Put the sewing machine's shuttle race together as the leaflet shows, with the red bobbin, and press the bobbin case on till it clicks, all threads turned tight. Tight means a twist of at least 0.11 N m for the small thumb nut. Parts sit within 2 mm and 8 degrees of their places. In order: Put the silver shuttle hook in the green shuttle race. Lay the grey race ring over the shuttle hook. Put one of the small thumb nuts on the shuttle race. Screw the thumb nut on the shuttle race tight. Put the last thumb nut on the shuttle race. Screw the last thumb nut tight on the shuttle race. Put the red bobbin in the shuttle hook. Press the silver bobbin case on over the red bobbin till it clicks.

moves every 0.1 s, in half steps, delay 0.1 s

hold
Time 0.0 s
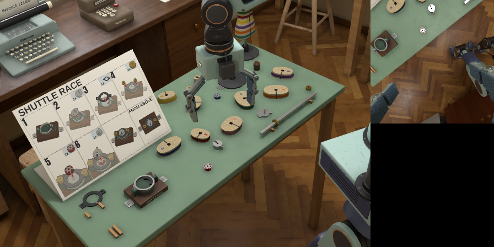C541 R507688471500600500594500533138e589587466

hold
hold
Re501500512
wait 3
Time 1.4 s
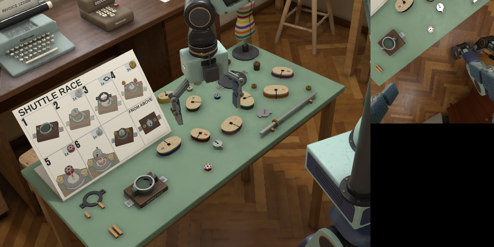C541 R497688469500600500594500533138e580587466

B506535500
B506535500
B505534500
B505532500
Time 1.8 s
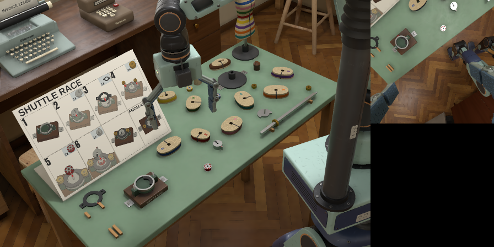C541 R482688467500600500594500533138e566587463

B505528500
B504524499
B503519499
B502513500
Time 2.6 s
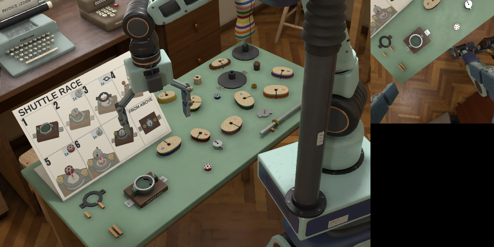C541 R467688465500600500594500533138e549587460

hold
R506504507500498500460
R515510517500496500460
R528518532500494500460
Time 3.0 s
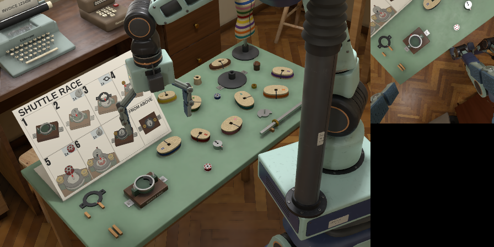C541 R468689465500600500594500534138e550587460

R540524547500492500460
R555534563500490500460
R567542577500486500460
R573546583500484500460
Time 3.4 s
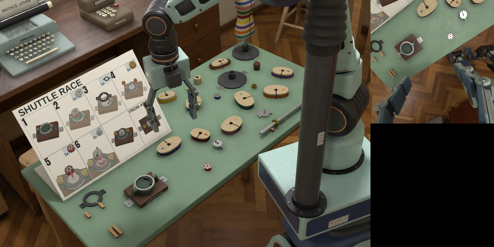C541 R476694475500600500592500539092e554586460

R576548586499484498460
R577548588499484498461
R577548588502484499500
R577550588502482499500
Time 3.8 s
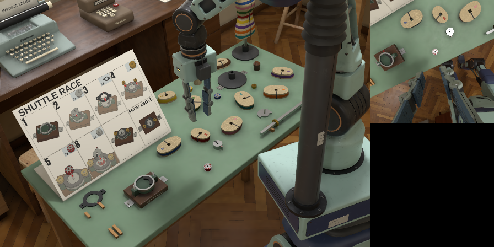C541 R494706496500600499586501551027e558586462

R576550586502482499500
R577550588502484499500
R579548588502484499500
R579550588502482499500
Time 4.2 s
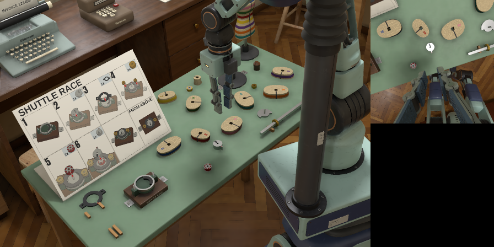C541 R510717515500600499579501562024e557587469

R574550587502482499500
R575550589502484499500
R574550587502484499500
R576552585503484497500
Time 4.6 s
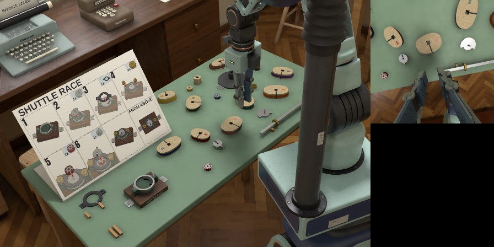C541 R527727534499600499571501571024e556591483

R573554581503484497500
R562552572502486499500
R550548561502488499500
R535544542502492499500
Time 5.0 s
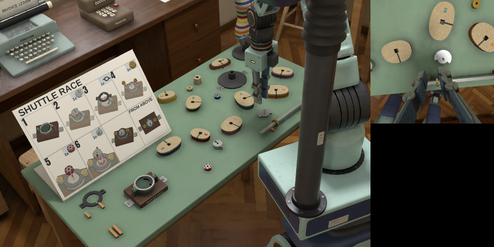C541 R541739551500600499562501578024e559598499

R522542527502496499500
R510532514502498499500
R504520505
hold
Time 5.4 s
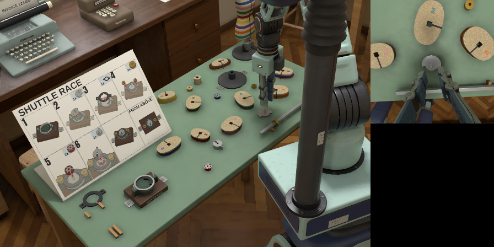C541 R545747556500600499560501580024e560604508

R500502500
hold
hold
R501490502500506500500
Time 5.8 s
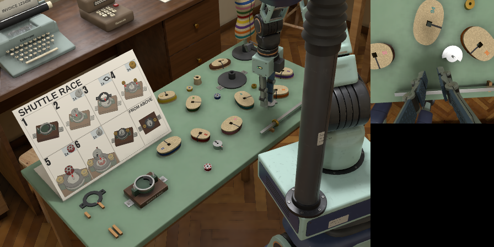C541 R545747556500600500560500580024e560605509

R501480504500514500500
R503468512500526500500
R508462521500538500500
R513474532500550500500
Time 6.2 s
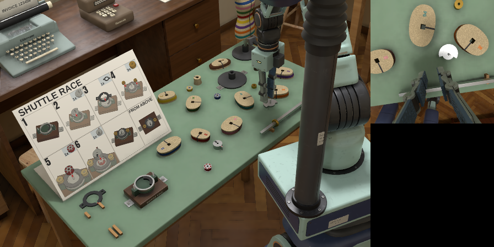C541 R546742558500600500571500571024e560603507

R516494541500560500500
R516516543500562500500
R515528539500560500500
R511538526500548500500
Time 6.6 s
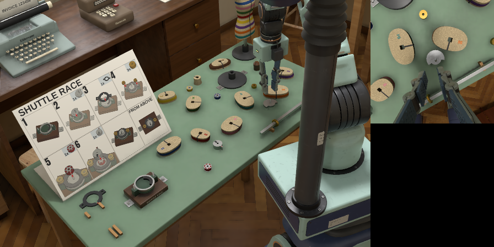C541 R549741565500600500592500540024e558605509

R507540517502536499500
R504530507502520499500
R501518504
R501508502
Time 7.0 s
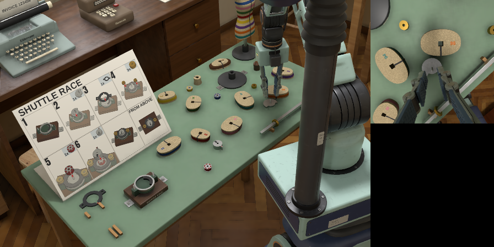C541 R550749569500600499599500512024e556611515

R500502500500500500500
hold
hold
R498512501
R498522501
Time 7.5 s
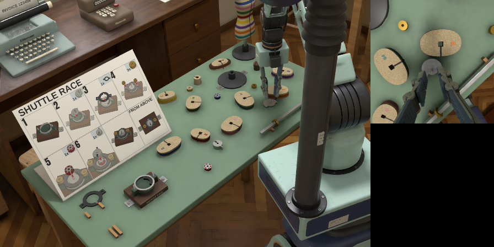C541 R551750569500600500599500512024e555611515

R498530501
R500530500
R500524500
R500516500
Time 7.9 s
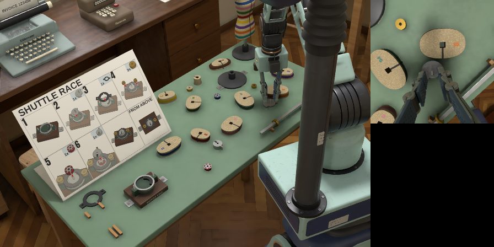C541 R550756569500600499599500512024e555615518

hold
hold
R500500500500500500476
hold
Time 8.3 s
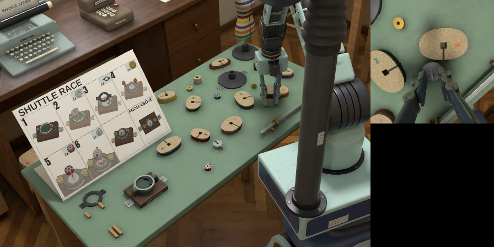C541 R550758569500600500599500512024e555616519

hold
hold
hold
hold
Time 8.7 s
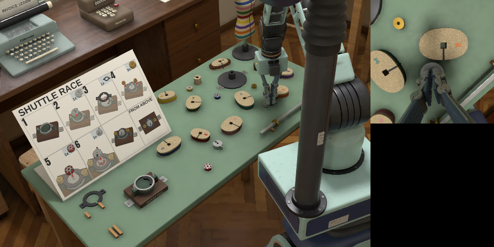C541 R550758569500600500599500512004e555616519

hold
hold
R500490500
R499476498500498500500
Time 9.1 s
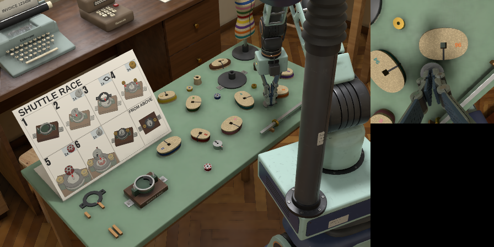C541 R550758569500600500599500512004e555616519

R494456493500494500500
R484440486500486500500
R462428469500470500500
R442428450500454500500
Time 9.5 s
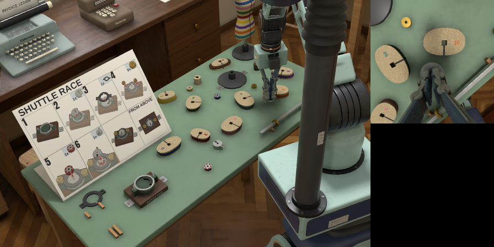C541 R549749568500600500598500517004e555610514

R425438434500446500500
R414452424498442501500
R407468420498444501500
R404478419498448501500
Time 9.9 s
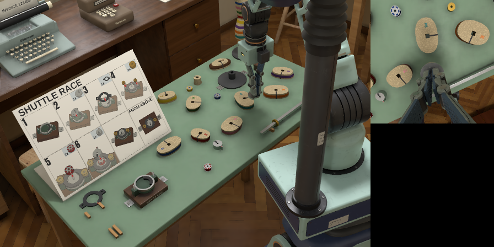C541 R534736554500600501585500553004e554600500

R401486416498452501500
R401492414498454501500
R404496417500456500500
R403496415500456500500
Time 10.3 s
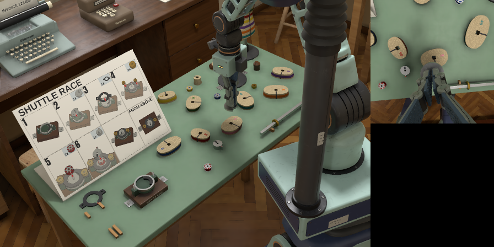C541 R513732536500600500559500580004e548596491

R401496414498456501500
R401498416498456501500
R401502416498456501500
R403502415499456502500
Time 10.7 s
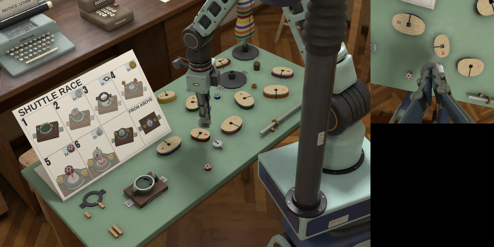C541 R492731517501600500530500596004e541596485

R404502417499458502500
R401502416500458500500
R401506416500458500500
R406508418499458502500
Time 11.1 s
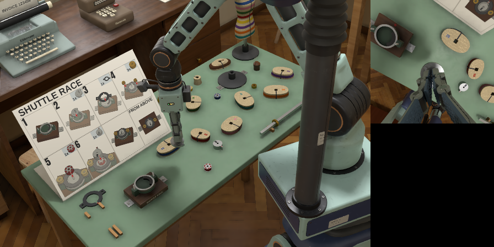C541 R471732499501600500498500600004e531600482

R419512427499464502500
R431516439501470502500
R445522453501476502500
R462526467499482502500
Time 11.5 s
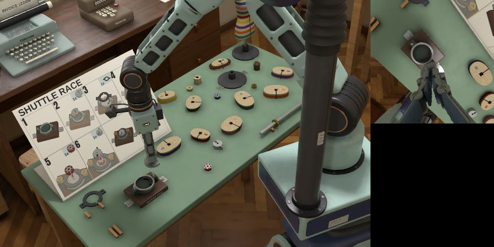C541 R454734483501600500471500596004e519606480

R479524483498490501500
R490518494
R498510499
R500504500501500502500
